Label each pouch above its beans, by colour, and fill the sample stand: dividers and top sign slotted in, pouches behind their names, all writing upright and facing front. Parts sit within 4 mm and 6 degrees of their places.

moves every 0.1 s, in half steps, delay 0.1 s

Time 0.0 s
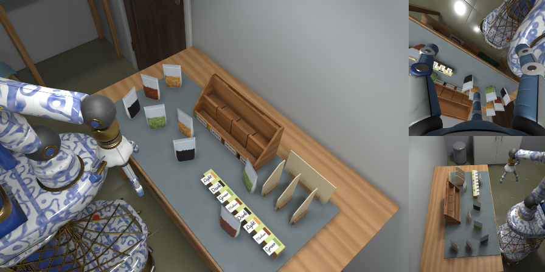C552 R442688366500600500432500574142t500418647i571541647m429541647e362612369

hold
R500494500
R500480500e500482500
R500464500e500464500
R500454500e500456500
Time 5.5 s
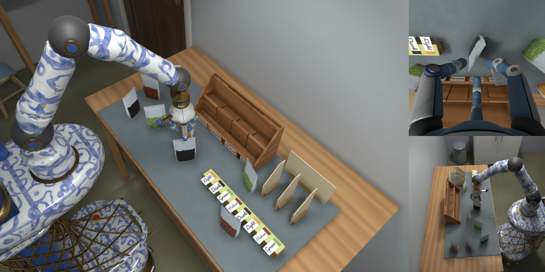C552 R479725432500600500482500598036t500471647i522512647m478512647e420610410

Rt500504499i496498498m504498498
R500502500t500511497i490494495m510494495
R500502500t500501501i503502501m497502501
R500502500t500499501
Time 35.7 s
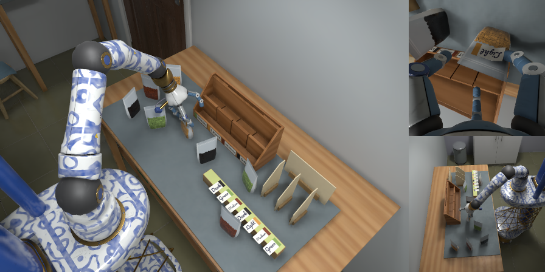C552 R483737464545589496483513598102t500441646i552530647m448529646e428628412

R504502512506466502500
R502502514506466502500
R504502515505466503500
R503500517507468505500
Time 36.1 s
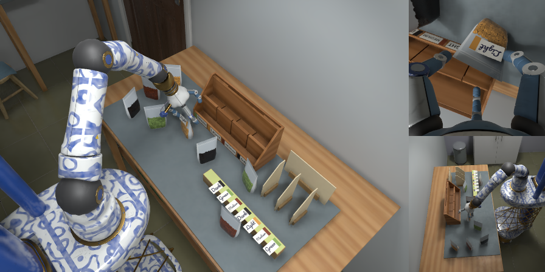C552 R484738468542590511458509591102t500441646i552530647m448529646e431625409

R501500516508470503500
R500500514506476502500
R499500509502484501500
hold
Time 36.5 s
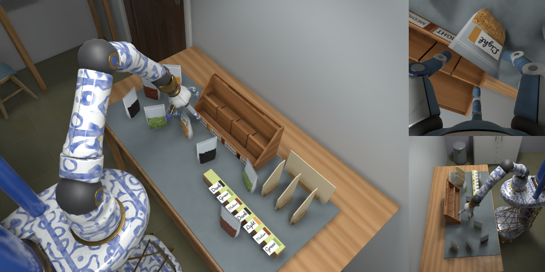C552 R484738471538590521444505582102t500441646i552530647m448529646e434623407

hold
R498500499m501500500
R488500496498496503500t500506500i495497500m506497500
R477500494494490508500t500512500i490495500m511494500
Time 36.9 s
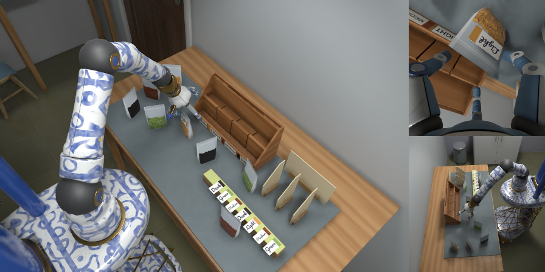C552 R484738471538590521442505581102t500441646i552530647m449529646e435623407

R481506489487482515500i490494500m511494500
R492514487480472522500i490494500m511494500
R499518487476464527500t500504500i490494500m510494500
R499518487474460531500t500506500i490494500m510494500
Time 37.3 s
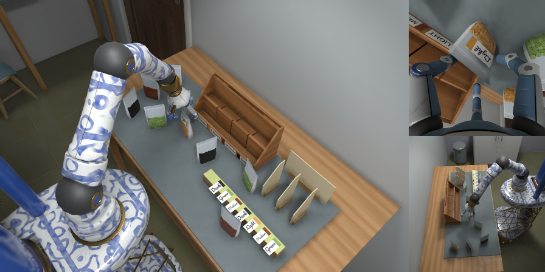C552 R480740468520597514426506567074t500453647i539522647m462522646e450624402

R500514490476462527500t500511500i489494500m510494500
R499514492481470523500t500512500i489494500m510494500
R499510494489480516500t500512500i489494500m510494500
R500506497493490510500t500512500i489494500m510494500
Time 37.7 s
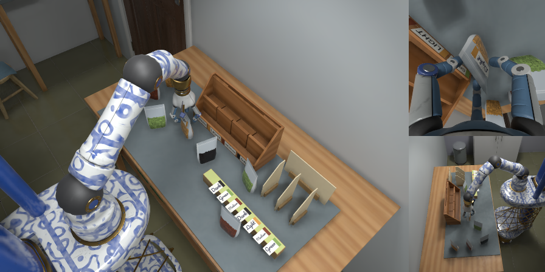C552 R479743466502600503413501549051t500464647i528516647m472516647e461630401

Rt500512500i489493500m510494500
R498500499t500512500i495497500m504498500
R498500499500500500500t500505500i495497499m505497500
Rt500505500i497498499
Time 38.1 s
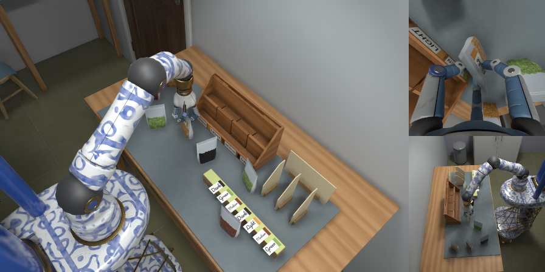C552 R479744466500600501411499546026t500479647i518510647m481511647e463633401

Rt500503499i494497498m505497498
Rt500510495i486492493m513493493
Rt500516492i478488487m521489487
Rt500516492i478487486m520490488
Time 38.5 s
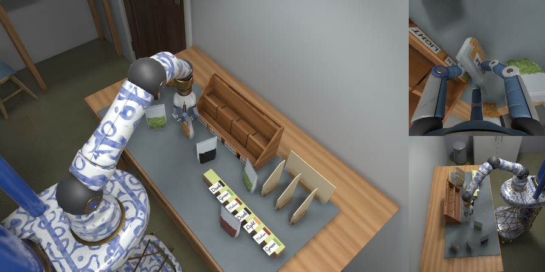C552 R478744466500600501411499546015t500484644i515509646m488504644e463633401

hold
Rt500508496i480486488m511501495
Rt500505498i484486490m508505498
Rt500504498i486487491m507507499
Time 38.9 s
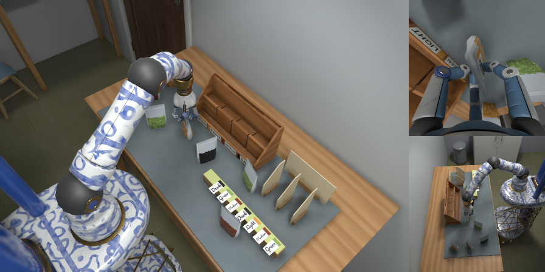C552 R478744466499600501411499546009t500488643i514511646m491498641e463633401

Rt500503499i488487492m506508500
Rt500502499i490488493m504509501
Rt500495500i505502499m493504500
Rt500492500i506504499
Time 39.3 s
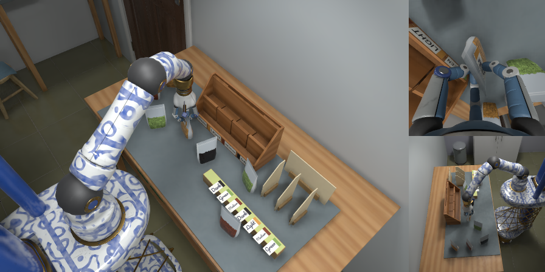C552 R478744466500600501411499546012t500487644i516510646m490500641e463633401

Rt500491499i505506498m491504501
Rt500495500i505506498m486508506
Rt500499502i510505501m487510506
Ri513505502m488512505
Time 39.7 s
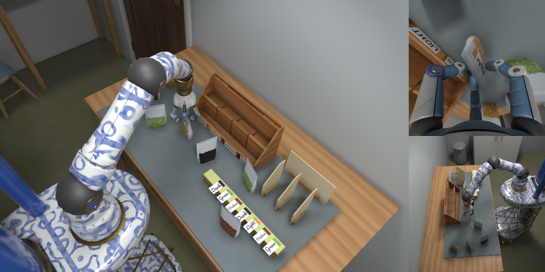C552 R478744466500600501411499546033t500479644i522516644m477508646e463633401

Rt500501502i510503502m487512503
Rt500500502i506501501m486511503
Rt500500501m485510501
Rm485510501
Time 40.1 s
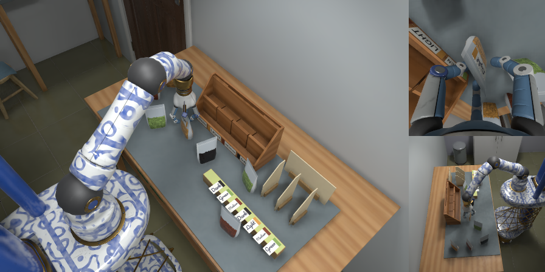C552 R478744466500600501411499546050t500479646i532519646m464520649e463633401

Rm485510499
Rm485510498
Rm486508497
Rm491505498
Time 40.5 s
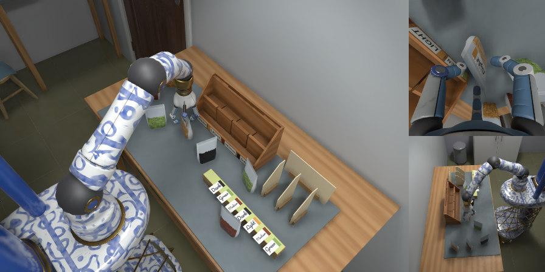C552 R478744466500600501411499546065t500479646i532519646m445532648e463633401

Rm494503498
Rm497502499
hold
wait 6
R503474500
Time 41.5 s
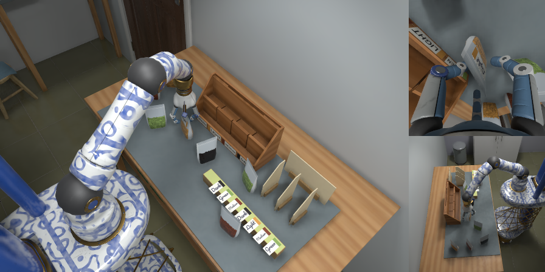C552 R479744466500600501411499546069t500479646i532519646m439535646e463633401

R503448500
R503436500498500499500
R502440497497502498500
R507456480494514488500
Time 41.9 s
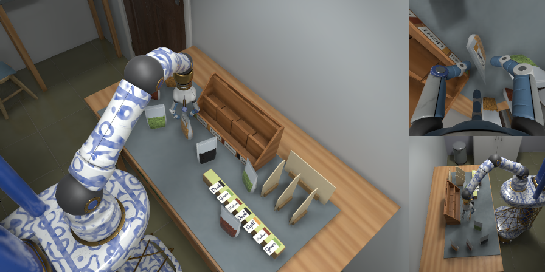C552 R479735466500600501411500546070t500479646i532519646m439535646e462628399

R513470453488526479500
R523476418485534470500
R530476391485538465500
R531474375488540462500
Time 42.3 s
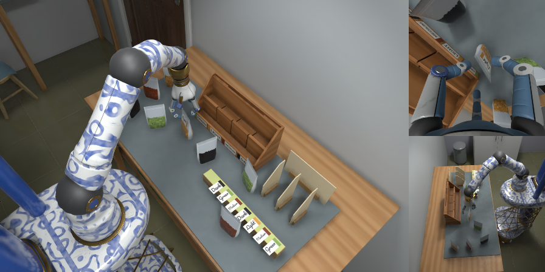C552 R482727455514599492421516560070t500479646i532519646m439535646e454620395

R532480374491538460500
R532492371491536457500
R530510372491534457500
R528538380490530459500
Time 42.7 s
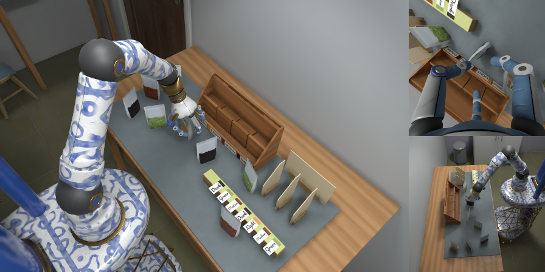C552 R490723428538590479450539577070t500479646i532519646m439535646e442610388

R523564390487526459500
R523588404482520463500
R524602420478514468500
R529596430477508474500
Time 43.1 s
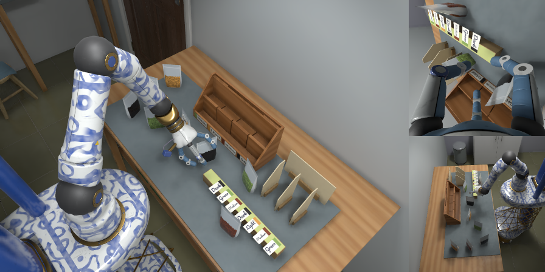C552 R496735403556574463479556580070t500479646i532519646m439535646e437616399

R534578438476504478500
R532550451481504485500
R525526468489502492500
R514510483495500497500
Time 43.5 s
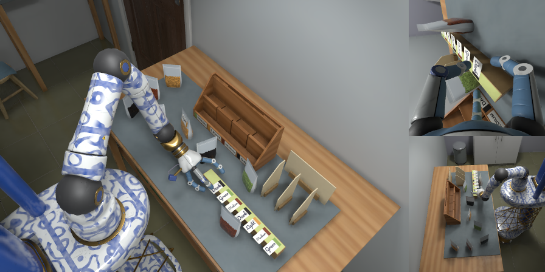C552 R503751390564557449493571570070t500479646i532519646m439535646e438639417

hold
hold
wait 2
Rt500509501i494496502
hold
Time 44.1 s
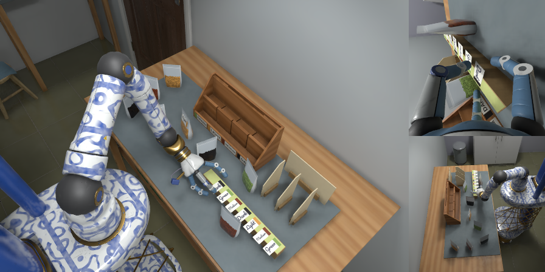C552 R505753388565555448495572569069t500480646i532519646m439535646e438641418

Rt500510500i494496502
Rt500507499i493497501
Ri493497501
Ri493496501
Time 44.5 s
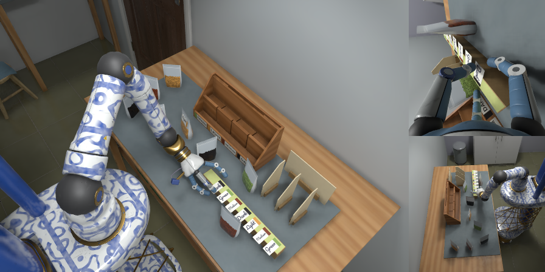C552 R505753388565555448495572569058t500490647i526515649m439535646e438641418

Ri492495500
Ri491495499
Ri490494498
Ri490494497
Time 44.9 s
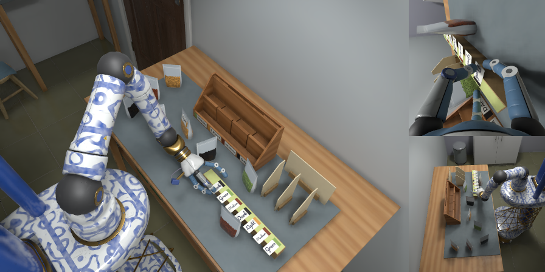C552 R505753388565555448495572569048t500492646i516509649m439535646e438641418

hold
hold
R500496500i495497498
R500494500t500499500i492496497
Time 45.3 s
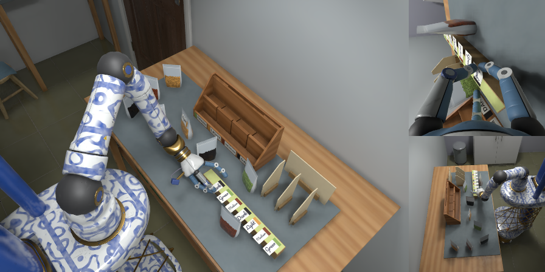C552 R505753388565555448495572569044t500492646i510506647m439535646e438641418

R500488500i490495496
R500484500i490495496
R500476497t500501501i490495496
R500470497t500502500i494497497
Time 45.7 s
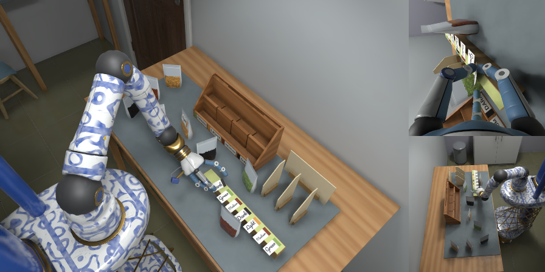C552 R505750388565555448494572569041t500490647i504503646m439535646e438638417

R500480500t500504499i498498498
Rt500506498i504499499
R500498500t500507496i509500500
hold
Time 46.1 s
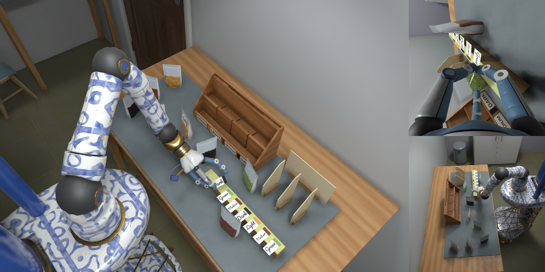C552 R505746388565555448494572569040t500492647i503504645m439535646e438635415

R500496500t500500499i502499501
R500480500t500498501i497499500
R500462500500502500500t500497502i495500499
R497460500509508501500t500497501m499501500
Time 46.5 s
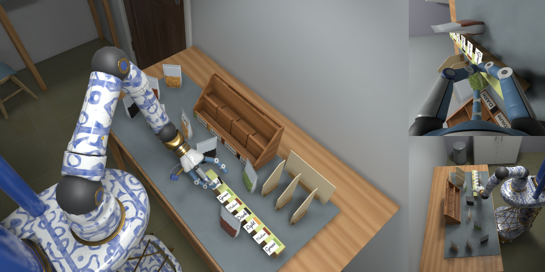C552 R505743388565555448495572569042t500493646i508505646m439535646e437631413

R495466504518518503500t500497501i499501499m498501500
R493470510527528504500t500497500i501501499m497502500
R493472517532536503500t500493500i507504500m495503500
R490472522533542501500t500483500i520510501m492505500
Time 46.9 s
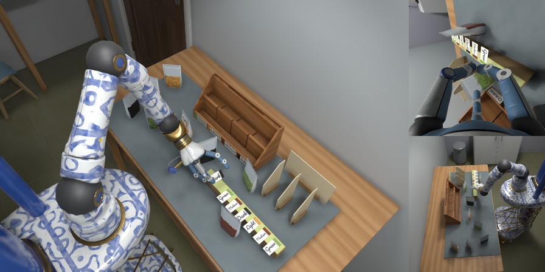C552 R504736390556564447505561579046t500489647i506506645m436537646e440621403

R488472528533544501500t500476499i532516500
R488472531532546500500t500473500i539520498
R490472532530548499500t500473500i541522494
R490470532527548499500t500475499i538521491
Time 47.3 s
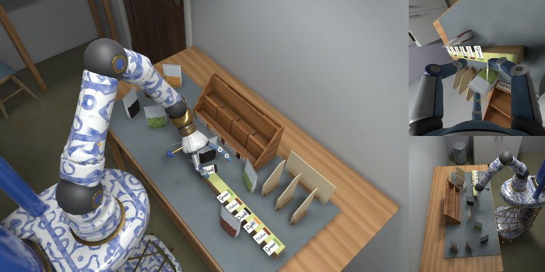C552 R501731395540576448529543586086t500467647i533519646m429541646e442616397

R490468532524548500500t500483499i529516491
R492466533522552500500i517510494
R492468533519552501500i506504499
R492472536516552501500i501501502
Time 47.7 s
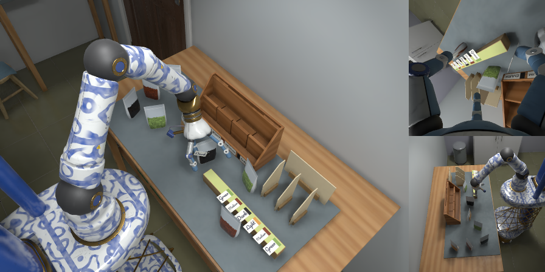C552 R498723403519586452564526572130t500442646i569539639m429541646e445613391

R490474539515552503500t500499500i496498503
R489478541512552504500i491495505
R487480542508554503500i488493505
R486484544504554505500i488493505
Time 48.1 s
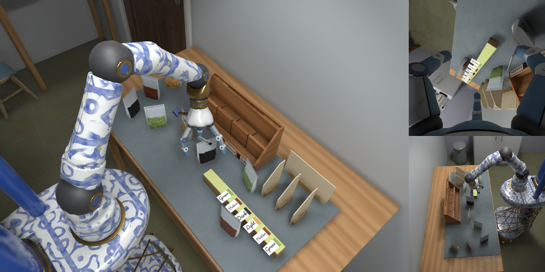C552 R495718412500591458587521544128t500441646i565537642m429541646e448615392

R485486546503556507500i488494504
R486490544500554507500i490494503
R485492546497554508500i492496502
R487494547494554508500i494497501
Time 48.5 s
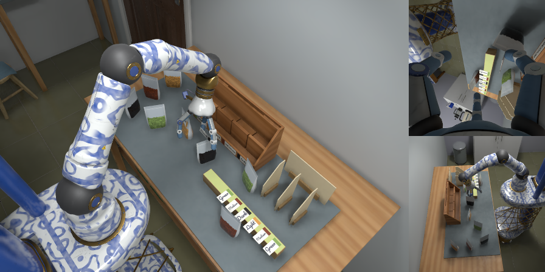C552 R491715421481591462597524510119t500441646i553531646m429541646e452619395

R486496544491552509500i496498501
R486502541489552509500
R488510538488550511500i499500500
R491514530488542511500i501500500
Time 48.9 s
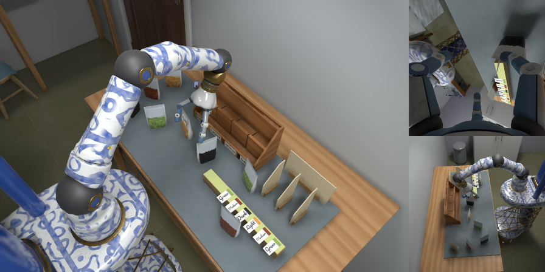C552 R487714432459586468589530464115t500441646i547528648m429542646e459630402

R495516521489532509500i502501499
R496514512493522507500m501499500
R498510506495514504500i502501499m502498500
R499504502498506503500i502501499m503498500
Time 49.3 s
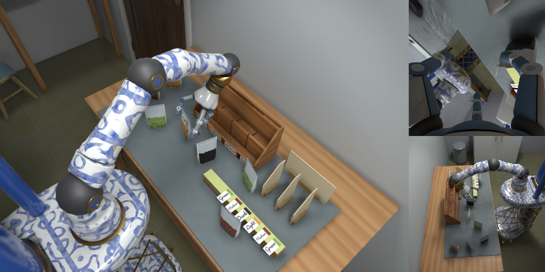C552 R486717437447580472577531444115t500441646i549528647m430541646e463636404

Rm503498500
Ri502501500m503498500
Ri502501500m504498500
Rm504498500
